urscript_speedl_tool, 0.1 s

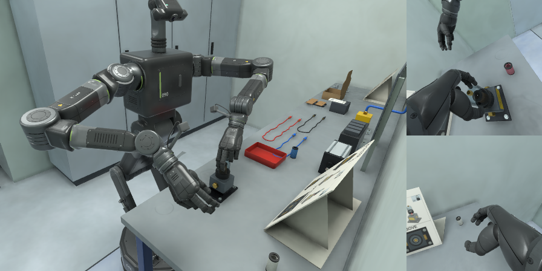R 47 466 539, 70 69 18, 25 1 -97, 48, tips 15 15 124, 24 78 125, 6 78 125, -10 40 66, -22 39 60. L 111 519 802, 1 100 0, 38 0 93, 57, tips 15 -11 124, 24 -83 126, 6 -83 125, -10 -40 66, -22 -40 59. Base. Camera 1516, 3 46 89, 100 -6 0

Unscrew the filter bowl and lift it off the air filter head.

speedl(in_tool([0.000, 0.000, 0.000, 0.00, 0.00, 0.00]), a=5) # right
rq_move(128) # right
set_thumb([0.000, 0.000, 0.000]) # right
set_index([0.000, 0.000, 0.000]) # right
set_middle([0.000, 0.000, 0.000]) # right
set_ring([0.000, 0.000, 0.000]) # right
set_little([0.000, 0.000, 0.000]) # right
speedl(in_tool([0.000, 0.000, 0.000, -0.01, -0.01, 1.39]), a=5) # left
rq_move(105) # left
set_thumb([0.000, 0.000, 0.000]) # left
set_index([0.000, 0.000, 0.000]) # left
set_middle([0.000, 0.000, 0.000]) # left
set_ring([0.000, 0.000, 0.000]) # left
set_little([0.000, 0.000, 0.000]) # left
set_base([0.000, 0.000, 0.00])
